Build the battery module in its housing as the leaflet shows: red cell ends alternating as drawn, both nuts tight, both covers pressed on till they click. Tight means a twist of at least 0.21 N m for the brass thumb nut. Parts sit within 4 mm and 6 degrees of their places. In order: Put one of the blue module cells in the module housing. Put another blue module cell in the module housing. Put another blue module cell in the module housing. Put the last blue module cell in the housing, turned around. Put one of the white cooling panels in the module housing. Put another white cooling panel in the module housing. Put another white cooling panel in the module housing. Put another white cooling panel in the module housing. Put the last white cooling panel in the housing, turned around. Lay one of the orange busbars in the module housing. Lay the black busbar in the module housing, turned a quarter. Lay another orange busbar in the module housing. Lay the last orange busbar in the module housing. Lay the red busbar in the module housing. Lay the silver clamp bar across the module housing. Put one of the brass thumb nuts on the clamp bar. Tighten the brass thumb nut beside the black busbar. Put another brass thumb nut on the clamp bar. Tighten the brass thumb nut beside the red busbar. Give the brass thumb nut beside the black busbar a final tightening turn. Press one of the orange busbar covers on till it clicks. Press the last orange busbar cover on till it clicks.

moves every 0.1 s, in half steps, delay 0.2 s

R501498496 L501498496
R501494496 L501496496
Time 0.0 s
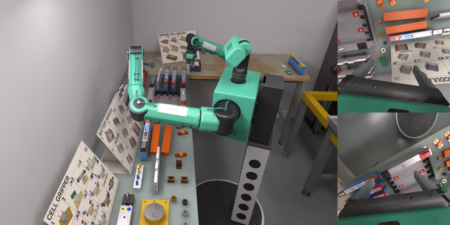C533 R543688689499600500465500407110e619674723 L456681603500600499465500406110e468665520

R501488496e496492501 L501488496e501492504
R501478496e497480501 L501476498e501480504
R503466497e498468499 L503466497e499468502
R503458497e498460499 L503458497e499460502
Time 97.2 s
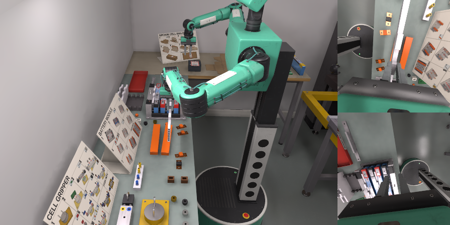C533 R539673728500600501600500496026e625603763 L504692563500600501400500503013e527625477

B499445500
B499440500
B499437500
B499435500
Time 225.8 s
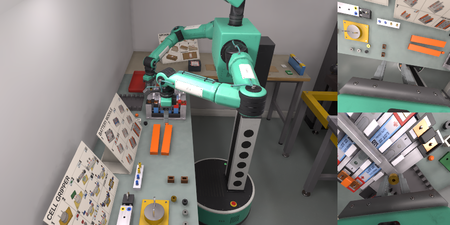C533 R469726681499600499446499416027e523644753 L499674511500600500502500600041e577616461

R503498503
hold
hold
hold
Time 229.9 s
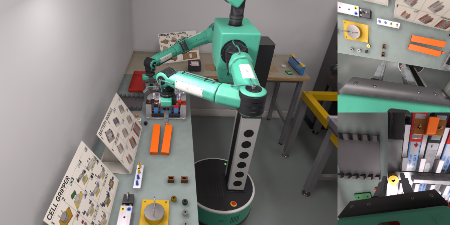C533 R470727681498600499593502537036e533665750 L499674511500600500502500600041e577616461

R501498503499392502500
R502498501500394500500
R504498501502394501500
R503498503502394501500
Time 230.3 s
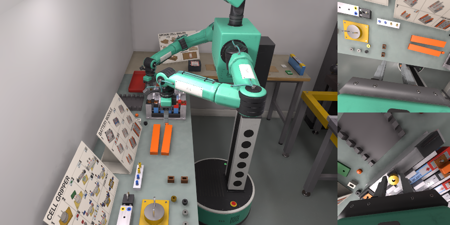C533 R470727681499600499539502592036e531660752 L499674511500600500502500600041e577616461

R501498503500392500500
R502498501500392500500e487474502
R501498503500394500500
R501498503500396500500
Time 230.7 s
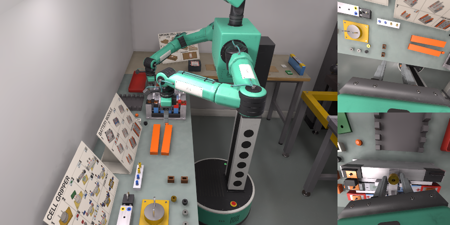C533 R470727681498600499462500592036e529655752 L499674511500600500502500600041e577616461

R504500501500394500500
R502498501500392500500
R501498503502392501500
R501498503502394501500
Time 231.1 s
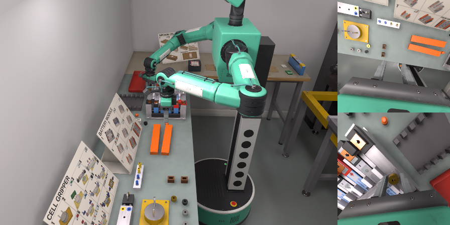C533 R470727681499600498408500539036e527651753 L499674511500600500502500600041e577616461

R504498501500394500500
R504498501501392498500
R501498503503394499500
R501498503500394500500
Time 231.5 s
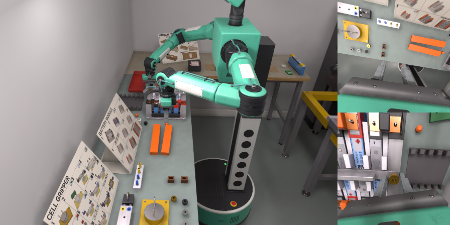C533 R470727681499600499408499462036e525647753 L499674511500600500502500600041e577616461

R501498503500392500500
R501498503500392500500e487480496
R502498501502392501500
R502498501502394501500
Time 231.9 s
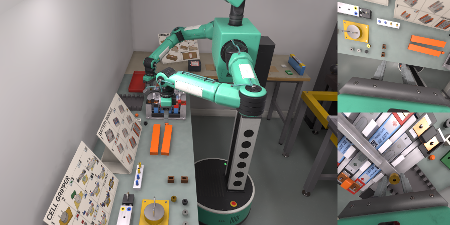C533 R470727681499600499462499408036e523644753 L499674511500600500502500600041e577616461

R503498503502396501500
R503498503500408500500
R501498503501432498482
R502498501501474498500
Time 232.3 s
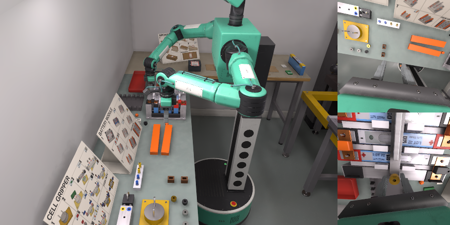C533 R470727681498600499527500404036e522641753 L499674511500600500502500600041e577616461

R501498503500518500500
R501498504499562502500
R501498504499592502500
R501498504500606500500e503512499
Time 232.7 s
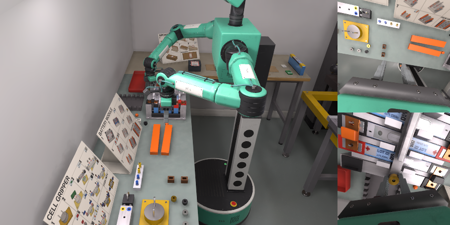C533 R470727681499600499528499404027e522641752 L499674511500600500502500600041e577616461

R501498504500608500500
R501498504499610502500
R501498504499610502500
R501498504497610501500
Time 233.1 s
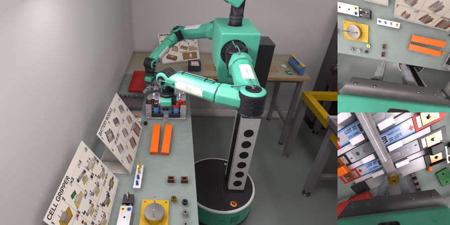C533 R470727681499600499453499412027e523644753 L499674511500600500502500600041e577616461

R503498505497610501500
R503498505499608502500
R503498505499610502500e506512500
R503498505499608502500
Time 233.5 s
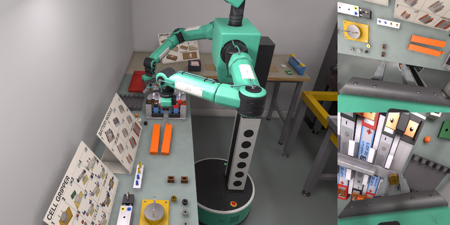C533 R470727681499600499404499471027e525648753 L499674511500600500502500600041e577616461

R503498505499608502500
R503498505498608499500
R503498505498608499500
R505498504500610500500
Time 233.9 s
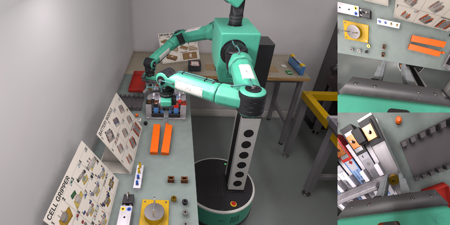C533 R469727681499600498412500547027e527651753 L499674511500600500502500600041e577616461

R505498504500610500500
R505498504500608500500
R505498504500610500500e506516496
R506498502498610499500
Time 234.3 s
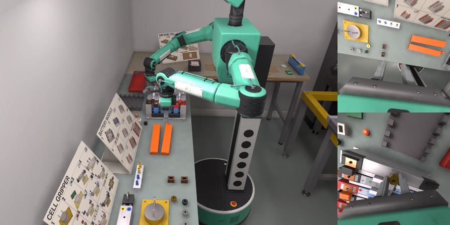C533 R469727681499600499462501592027e528655753 L499674511500600500502500600041e577616461

R506498502498608499500
R506498502498608499500
R506498502498610499500
R506498500497610501500
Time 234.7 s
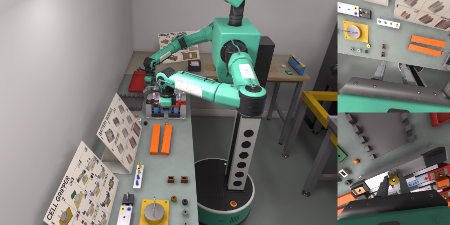C533 R469727681498600499547502588027e531660752 L499674511500600500502500600041e577616461

R504498499497610501500
R504498499498610499500
R504498499498606499500e508522490
R504498499497594501500
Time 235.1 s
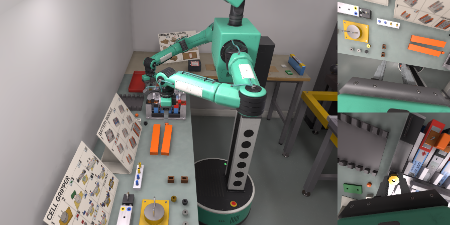C533 R469727682498600499592502538027e533664750 L499674511500600500502500600041e577616461

R504498499497574501500
R504498499498544499500
hold
hold
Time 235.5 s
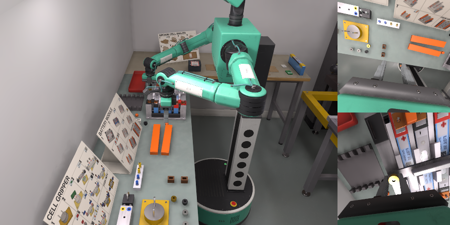C533 R469727682498600500597501478027e535668749 L499674511500600500502500600041e577616461

hold
R504498499500486500515
R503498499500466500509
R502498501500434500500
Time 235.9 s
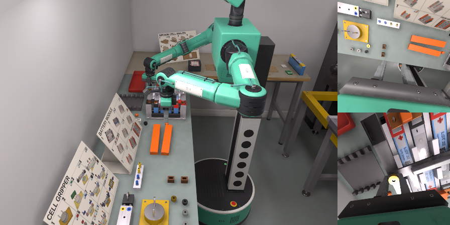C533 R470727681498600500598501478039e535669749 L499674511500600500502500600041e577616461

R501498503500408500500
R501498504500398500500
R501498503500394500500
R504498501500394500500
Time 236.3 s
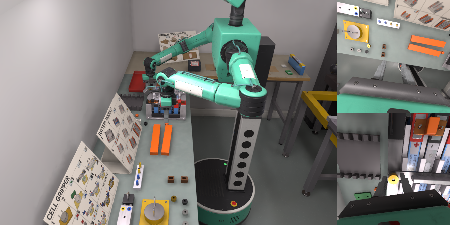C533 R470727681498600499593502538036e533665750 L499674511500600500502500600041e577616461

R504498501500392500500
R501498503500394500500e485472506
R501498503500394500500
R501498503502392501500
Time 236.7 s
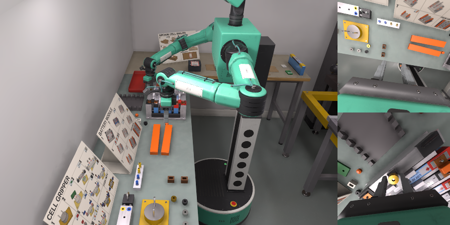C533 R470727681499600499539502592036e531660752 L499674511500600500502500600041e577616461

R504500501500394500500
R501498503500394500500
R501498503500392500500
R502498501500394500500
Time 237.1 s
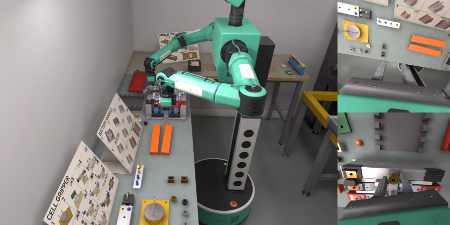C533 R470727681499600499462501593036e528655752 L499674511500600500502500600041e577616461

R503498503500394500500
R501498503500394500500
R502498501500394500500
R502498501502394501500e486478498
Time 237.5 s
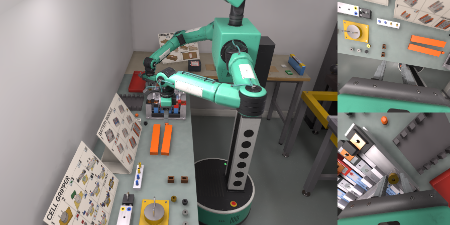C533 R470727681499600499408500538036e527651753 L499674511500600500502500600041e577616461

R503498503502392501500
R503498503500392500500
R503498503500392500500
R502498501500394500500
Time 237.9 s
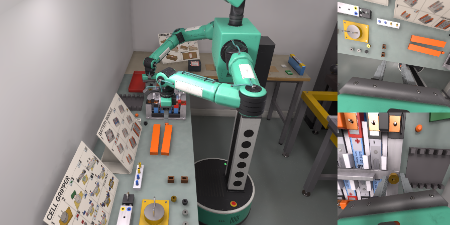C533 R470727681499600499408499462036e525647753 L499674511500600500502500600041e577616461

R502498501503394499500
R501498503503394499500
R501498503500394500500
R502500501500394500500
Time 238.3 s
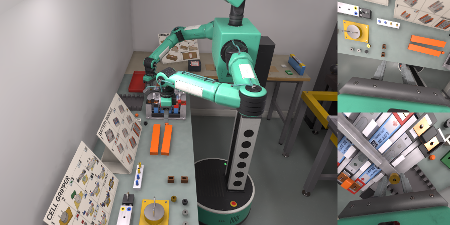C533 R470727681499600500461499408036e523643753 L499674511500600500502500600041e577616461

R501498503502396501500
R501498503502408501500
R502498501500430500482
R504498501500472500500
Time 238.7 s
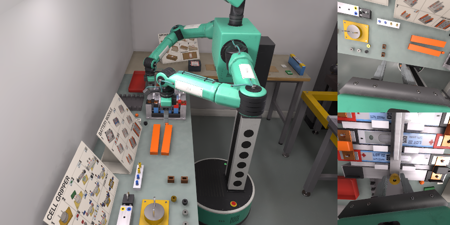C533 R470727682498600500533500406036e522641753 L499674511500600500502500600041e577616461

R503498505500518500500e495496496
R500498506500564500500
R501498504500594500500
R501498504500606500500
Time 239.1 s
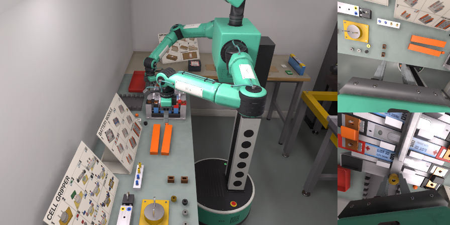C533 R470727681499600499536499407027e521640752 L499674511500600500502500600041e577616461

R501498504500610500500
R501498504497610501500
R503498505497610501500
R503498505499610502500
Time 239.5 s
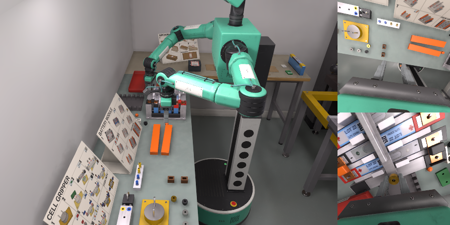C533 R470727681499600499462499408027e522643752 L499674511500600500502500600041e577616461

R503498505500610500500e506514500
R503498505498608499500
R503498505498612499500
R503498505499612502500
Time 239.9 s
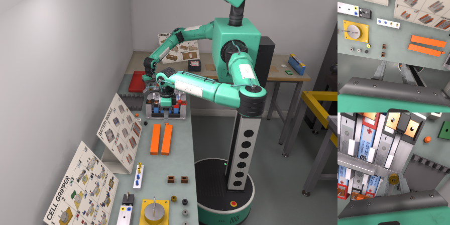C533 R470727681499600499408499461027e524646753 L499674511500600500502500600041e577616461

R503498505499608502500
R503498503500608500500
R502498501500608500490e504516495
R501498503498608499500
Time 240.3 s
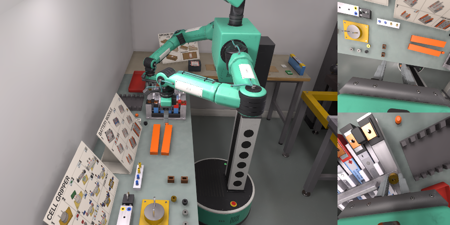C533 R470727681499600499412500547025e527652753 L499674511500600500502500600041e577616461

R501498503498606499500
R501498503499608502500
R501498503499608502500
R501498503497606501500
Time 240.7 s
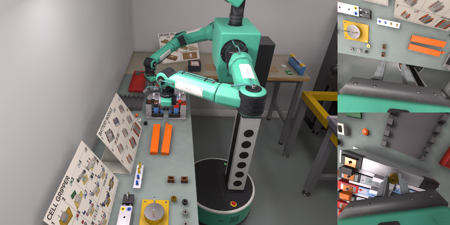C533 R470727681499600499472501596025e529656752 L499674511500600500502500600041e577616461

R501498503497606501500e506518496
R501498503497606501500
R501498503497608501500
R501498503497608501500
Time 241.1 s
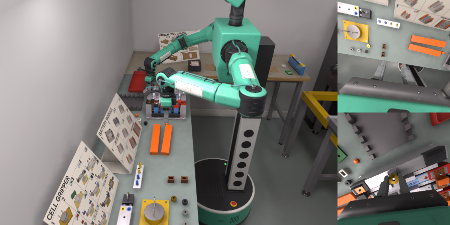C533 R470727681498600499548501588025e531660752 L499674511500600500502500600041e577616461

R501498503497606501500
R501498503497606501500
R503498503497604501500e509520492
R503498503497592501500
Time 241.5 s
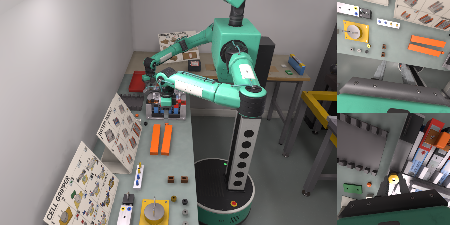C533 R470727681499600500596501528025e533665750 L499674511500600500502500600041e577616461

R503498503499574502500
R503498503499542502500
R503498503499514502500
hold
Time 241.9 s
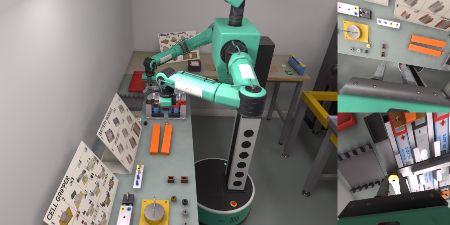C533 R469727681499600500597501476025e535669749 L499674511500600500502500600041e577616461

hold
R503498503500484500515
R503498503500464500511
R503498503499434502500
